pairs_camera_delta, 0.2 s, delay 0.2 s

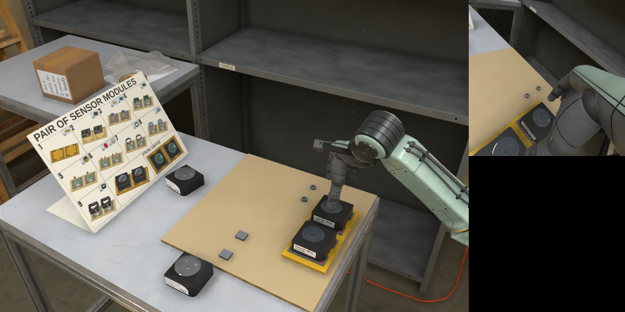R 227 74 1035, -16 81 57, 15 -55 82, 63, tips 20 0 149, 19 112 150, 8 52 89, -13 48 80. Base. Camera 829, -3 -82 -58

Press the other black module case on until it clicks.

position x=+23 y=-22 z=+27 rotation rx=-1.4 ry=-9.9 rz=-12.3 grip=-1 thumb thumb_x=+0 thumb_y=+0 thumb_z=+0 index index_x=+0 index_y=+0 index_z=+0 middle middle_x=+0 middle_y=+0 middle_z=+0 ring ring_x=+0 ring_y=+0 ring_z=+0
